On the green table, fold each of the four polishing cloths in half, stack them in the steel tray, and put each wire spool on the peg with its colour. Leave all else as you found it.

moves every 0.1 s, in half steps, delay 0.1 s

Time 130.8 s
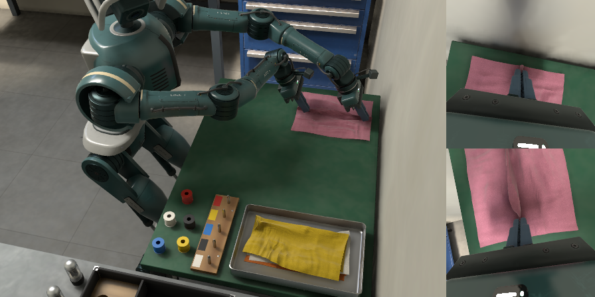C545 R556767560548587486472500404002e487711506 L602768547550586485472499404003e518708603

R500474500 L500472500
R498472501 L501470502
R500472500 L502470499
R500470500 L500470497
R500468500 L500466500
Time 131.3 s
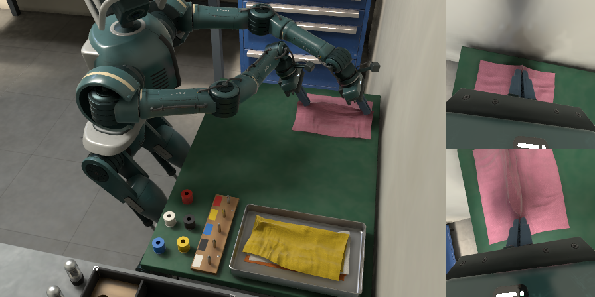C545 R556760560548587486472500404002e488708506 L602761547550586485472500404003e518705604

R499466498 L500464500
R498466497498498501500 L498464501500498500500
R495464494498494501500 L498464504498492501500
R492462489497490502500 L496464508496488501500
R488464484494484502500e503472468 L494462509494486499500
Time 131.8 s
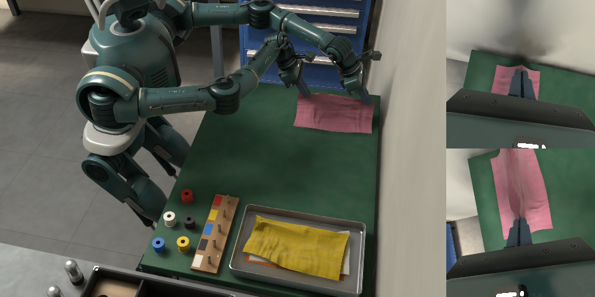C545 R555750559548587487475499403002e489703504 L602751548550586486476498403003e519700606

R486464481494482502500 L491462512494482499500
R483464477495480504500 L490462513496478501500
R485462476494478505500 L487462517494476502500
R485464476492476503500 L486464515493476500500
R486464478492478503500 L486464515493478500500
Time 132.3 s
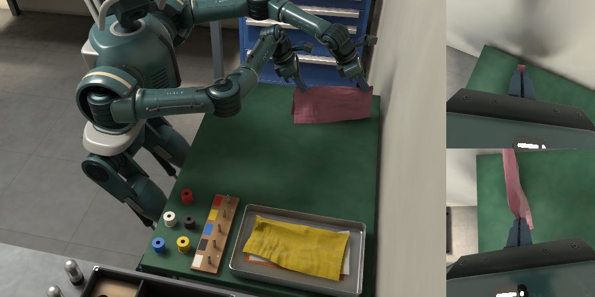C545 R551740553548588491494493400002e489697494 L599740551552585491495493400003e518694610

R488466477492480503500 L485466514494480502500
R492468479494482502500 L487466512496482501500
R493470483494484502500 L490468510496484501500
R493472488497486502500 L490470507496486501500
R496474491497490502500 L492474506497490500500
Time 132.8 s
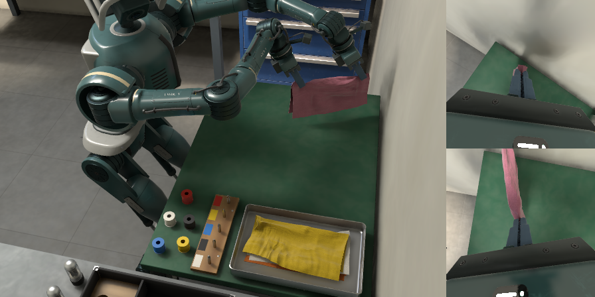C545 R548730548547588495512487402002e488692486 L595731555552585496512488402003e518689614

R497476492498494501500 L495476504497494500500
R499478496498496501500 L497478502498496501500
R500482497 L498482501
R500490500 L500490500500498500500
L500496500
